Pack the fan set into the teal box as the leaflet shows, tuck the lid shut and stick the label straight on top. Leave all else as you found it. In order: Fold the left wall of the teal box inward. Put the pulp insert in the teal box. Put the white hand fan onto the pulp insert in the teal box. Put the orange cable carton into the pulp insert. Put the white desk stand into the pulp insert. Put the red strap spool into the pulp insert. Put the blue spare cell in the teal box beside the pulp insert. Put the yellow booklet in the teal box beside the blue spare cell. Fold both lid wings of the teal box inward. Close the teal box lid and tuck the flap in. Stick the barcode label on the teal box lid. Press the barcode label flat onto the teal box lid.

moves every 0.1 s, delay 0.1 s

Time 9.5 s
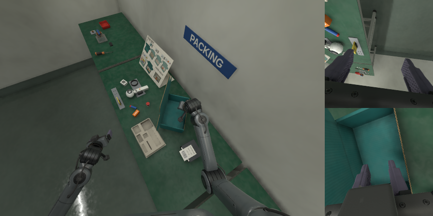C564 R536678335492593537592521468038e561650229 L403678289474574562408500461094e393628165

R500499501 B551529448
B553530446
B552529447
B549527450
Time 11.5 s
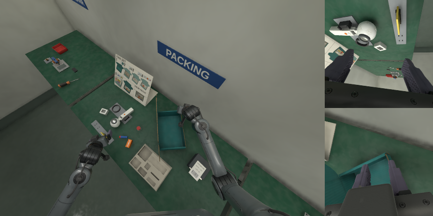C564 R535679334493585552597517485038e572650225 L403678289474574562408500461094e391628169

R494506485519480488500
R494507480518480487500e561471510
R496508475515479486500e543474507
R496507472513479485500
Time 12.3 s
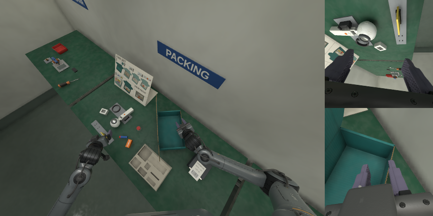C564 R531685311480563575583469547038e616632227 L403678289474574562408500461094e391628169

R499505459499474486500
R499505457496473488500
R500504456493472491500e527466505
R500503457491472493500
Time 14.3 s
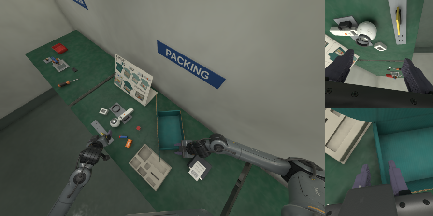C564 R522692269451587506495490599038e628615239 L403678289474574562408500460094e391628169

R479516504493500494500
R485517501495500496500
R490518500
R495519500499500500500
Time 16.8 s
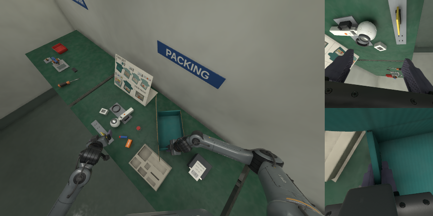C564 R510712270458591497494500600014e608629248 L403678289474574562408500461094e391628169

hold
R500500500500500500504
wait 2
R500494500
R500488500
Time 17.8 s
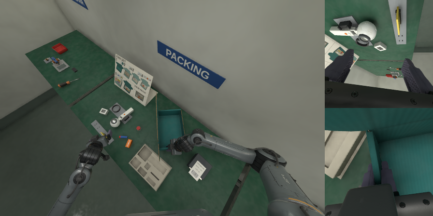C564 R510705270458591497494501600013e610627249 L403678289474574562408500461094e391628169

R495479500501503500500
R489483500501507500500
R476489500500514500500
R464494501500521500500
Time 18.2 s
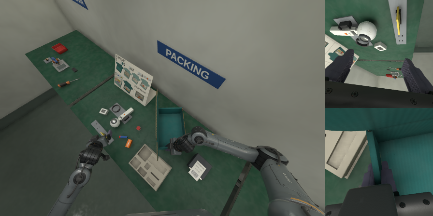C564 R508696270458591500500500600013e609625251 L403678289474574562408500461094e391628169

R458498502501525500500
R458500505501527500500
R460500509501527500500
R463499513501527500500
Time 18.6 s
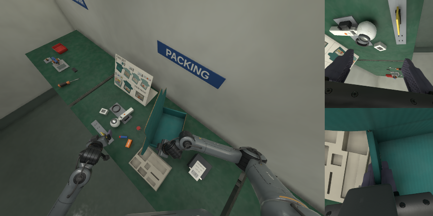C564 R491695271461591515537501593014e595635250 L403678289473574562408500460094e391628169

R467499517501527500500
R471499520501527500500e460510498
R476499523501527499500e463505501
R479499526501528499500e464502502
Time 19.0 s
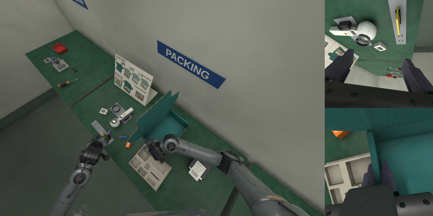C564 R476695278470591530572501569014e576642248 L403678289473574562408500460094e391628169

R484500529500528500500e467499504
R489499531501527500500e470497507
R494499534501527499500
R498499535501527499500
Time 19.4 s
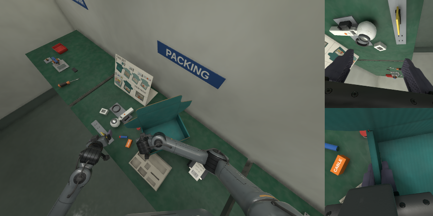C564 R468695291486591539595501532014e561642250 L403678289474574562408500461094e391628169

R503499535501527500500
R508499536500527500500
R513499536500527499500
R517500535500527499500
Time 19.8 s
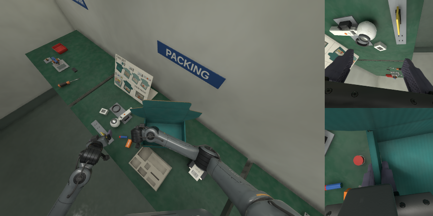C564 R469695307504591541599501489014e551639253 L403678289474574562408500461094e391628169

R521499535500527499500
R524500532500527499500
R522501527501523499500
R518505521500518499500
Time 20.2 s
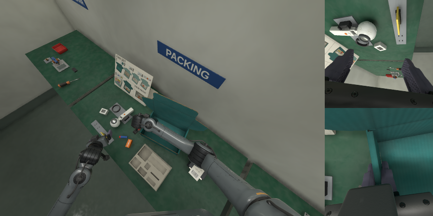C564 R478695322521591536586500449014e544635257 L403678289474574562408500461094e391628169

R511509513500511499500
R505512505500505499500
R502514501
R500515500
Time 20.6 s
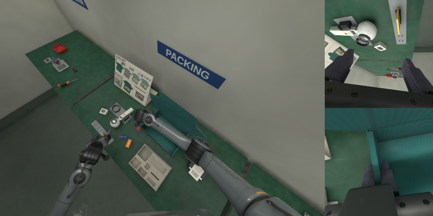C564 R484699328528591532574500433014e541632260 L403678289474574562408500461094e391628169

R500515500
R500515499
R500515499
R500515500
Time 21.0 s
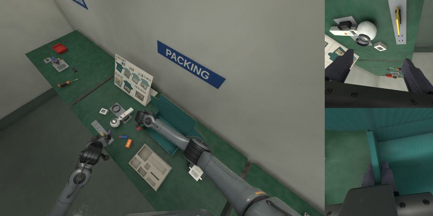C564 R484706328528591532574500433014e539631260 L403678289474574562408500461094e391628169

R500513500
R501510500
R500505500
R499501500
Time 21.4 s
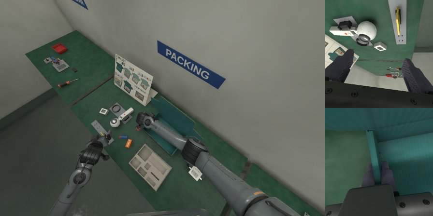C564 R484712328529591531574500433014e535630259 L403678289474574562408500461094e391628169

R499500500500500501500
R500500500
hold
R500501500500500500516
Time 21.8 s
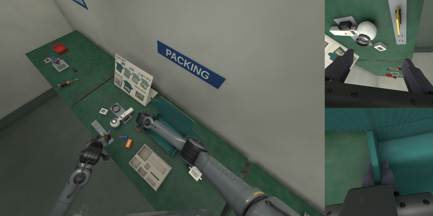C564 R484712328528591531574500433013e535630259 L403678289474574562408500461094e391628169

hold
hold
hold
hold
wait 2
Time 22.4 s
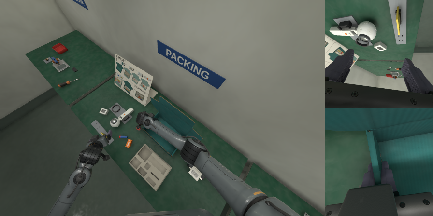C564 R484712328529590532574500433013e535630259 L403678289474574562408500461094e391628169

hold
R500499500 L501500500500500500483
R499494499 L506500498498500500500
R498489498 L513500496496500500500
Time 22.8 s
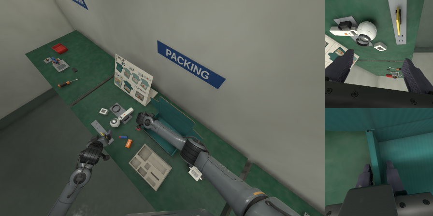C564 R484712328528591531574500433029e535630259 L403678289474574561408500460094e391628169

R497481497 L525501493493499499500
R497473496 L536503490491499498500
R497470496 L546506489492500497500
R495470495 L549510487494500495500
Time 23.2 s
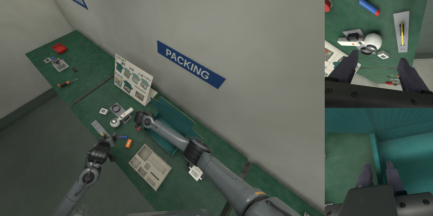C564 R483702327528591531575500433029e539632259 L417679286475581553408498460077e390630175

R495466494502497501500 L547514486498500493500
R496462492504494503500 L549518486501501491500
R497460492507489504525 L549521485504501489500e505508523
R498458492512482506500 L552524483508501486500
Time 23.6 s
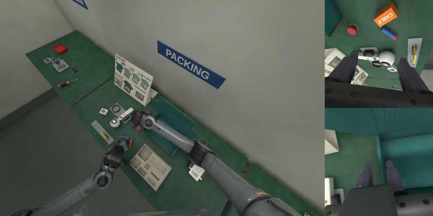C564 R480686324523590537579506439029e545634258 L437685280485584552408508460077e379625196

R500459491516478506500 L553525481511502484500
R499462490517477506500 L551525480513502482500
R497462492518476505500 L548522477514501480500e513508479
R498463494519477505500e548469530 L547518472514500478500e512505480
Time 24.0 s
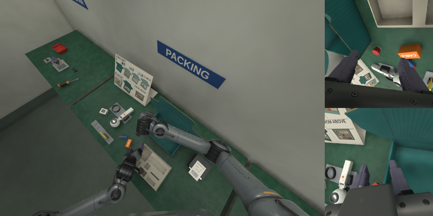C564 R480668320498579562593525472049e564636260 L460696272506575566414537466077e387632192

R498462495518477505500e545455538 L543510465509500477500e508501479
R497461497517476504500 L536498457502499478500e501495479
R493458498514475502500 L526486452494498481500
R488453500512474500500 L518477451487497485500
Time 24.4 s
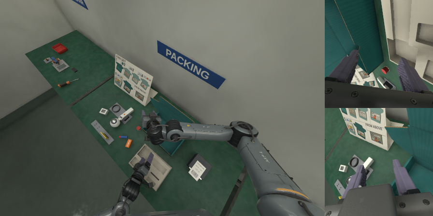C564 R478651318469558575594532514054e584616276 L478698255528563573432566469077e390633183

R481451500511473496500e512473511 L511472451481497489500
R476449500511475491500e496481512 L506470453476497493500
R476452499511479488500e484484514 L501474462475496497500
R478459497511483488500e477482514 L497483472477497501500
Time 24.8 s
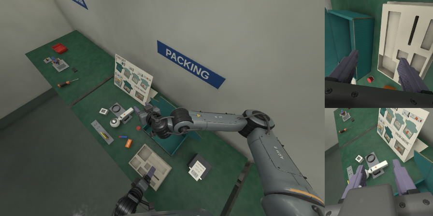C564 R470628317445550567582518554054e589602282 L482686233535578552444562445077e385626175

R483470498509487490500e480482512 L497494484482498503500
R489481499506492494500e486486507 L497502495488499504500
R495490499503496497500 L499504500494500503500
L499503501
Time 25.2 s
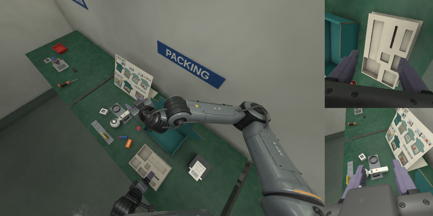C564 R463617316441550563573501568054e581595288 L481684228530589534444545430077e388627173

R499499500
hold
hold
L500503502498500501500
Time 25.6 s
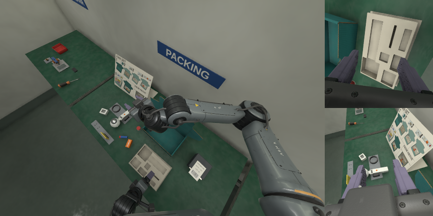C564 R463616316440550563573500569054e581594288 L480684228530590533443544430077e388628173

L499507504497500503500
L498514508495500505500
L497521510492500507500
L495526514490500509500e518514502
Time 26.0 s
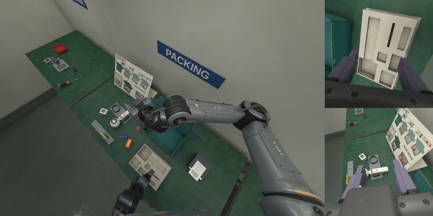C564 R463616316440550563573500569054e581594288 L480689230524593527441536428077e390631175

L494529516488500510500e531517491
L494531515487500511500e540521491
L494530515488500510500e540521502
L495527514491500508500e532517508
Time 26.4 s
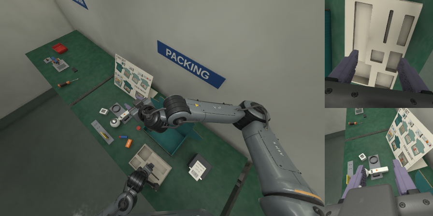C564 R463616316440550563573500569054e581594288 L477702237509599509437513423077e403638174

L496525511493500507500e523512509
L497523506496500505500e517508505
L498520503498500502500e514505499
L500515500
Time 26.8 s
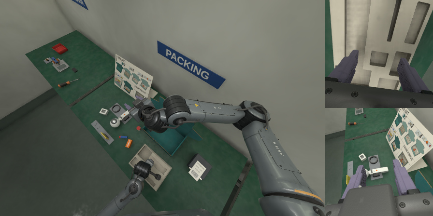C564 R463616316440550563573500569054e581594288 L476713241500600500437500423077e415644177

L500511499
L499506500
hold
hold
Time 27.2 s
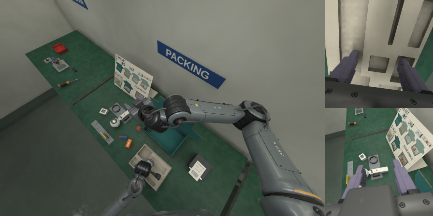C564 R463616316440550563573500569054e581594288 L475717241500600500437500423077e418645175

L500500500500500500496
hold
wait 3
L500500500500500500496
hold
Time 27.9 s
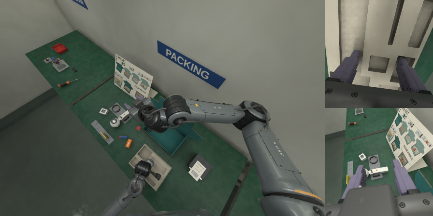C564 R463616316440550563573500569054e581594288 L475717241500600500437500423069e418645175

L500500500500500500496
hold
L500500500500500500496
hold
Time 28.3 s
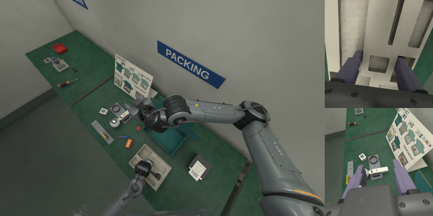C564 R463616316440550563573500569054e581594288 L475717241500600500437499423061e418645175

L500500500500500500496
hold
hold
L500500500500500500506
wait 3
R505501501499502500500 L500495500
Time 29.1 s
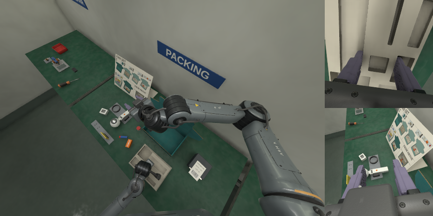C564 R463616316440550563573500569054e581594288 L475717241500600500437499423060e418645175

R512502502497503501500 L500488500
R523503504495506502500 L500479500
R534504507493509503500e522503493 L501471501501500500500
R543505509490511506500e531502489 L504461507506500498500
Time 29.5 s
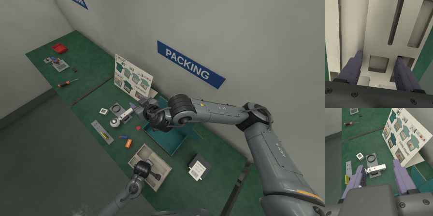C564 R471617317444552564577506563054e584596287 L476710241500600500437500423060e415644177

R550505511489513507500e537501486 L507454514512501495500
R553503512488514508500e541500484 L510461525518502492500
R554500512488514510500e544498479 L513472537521503489500
R554499510489512512500e548498471 L515481547514503492500
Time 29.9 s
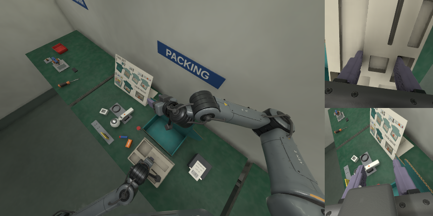C564 R493619322450557565586526544054e600596280 L479693250509597522436522426060e400641190

R553496507490511513500e550495466 L513486550503502499500
R554493506492510514500 L510489551491501507500
R551491505494509514500 L508488548483500512500
R545491502496507512500 L513489540482499510500
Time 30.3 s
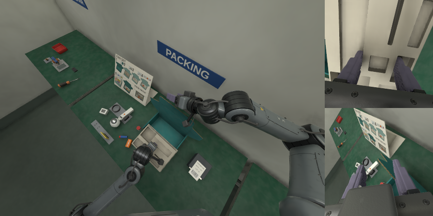C564 R517616325449556566584548524054e622594265 L484687271507598519434519428060e416648194

R536492500498505510500 L516493531486499506500
R524495499499504507500 L514498520491500502500
R514497500500502505500 L509500512496500500500
R506499500 L504500505
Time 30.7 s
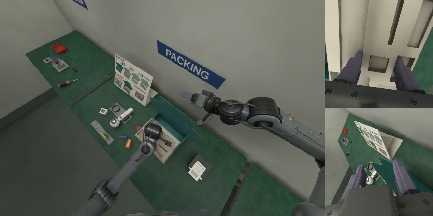C564 R531613325447551568578560516054e636589248 L490684283500600500433500426060e436651214

hold
hold
L503501504499500499500
R500500500 L508502508498500498500
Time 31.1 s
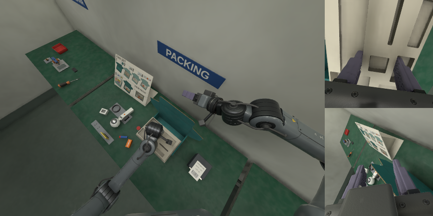C564 R532613325446550568578561516054e638588246 L491684284500600500433500426060e438651216

L514502515497500497500
L518502519497500496500
L519503520497500495500
L517504518498499496500
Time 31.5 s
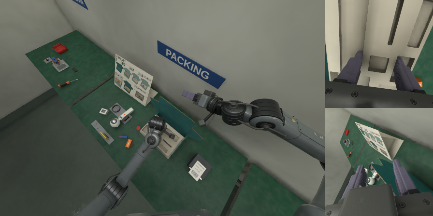C564 R532613325446550568578561516054e637588246 L497685291505600495433500426060e447650219

L513506514499500498500
L509507510499500499500
L505509506
L502509504
